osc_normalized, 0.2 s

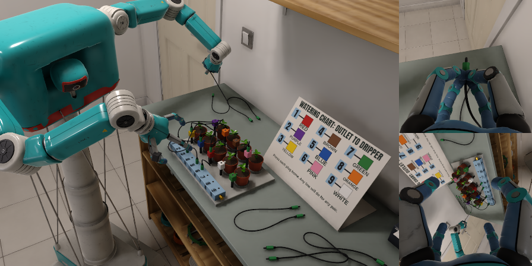R 563 -38 385, 13 63 -76, -99 6 -12, 100, tips 0 -57 124, 57 0 123, 0 57 123, -57 0 123. L 161 728 178, -56 40 -73, -1 87 49, 1, tips 0 5 118, 5 0 118, 0 -9 120, -9 0 121. Base. Camera 1094 -652 1003, -47 66 -59, 81 58 0

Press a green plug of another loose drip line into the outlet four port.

[-0.001, -0.002, 0.008, 0.000, 0.000, 0.000, -0.60, 0.000, 0.000, 0.000, 0.000, 0.000, 0.000, 0.000, 0.000, 0.000, 0.000, 0.000, 0.000, -0.005, -0.003, 0.013, 0.000, 0.000, 0.000, 1.00, 0.000, 0.000, 0.000, 0.000, 0.000, 0.000, 0.000, 0.000, 0.000, 0.000, 0.000, 0.000, 0.000, 0.000, 0.000]
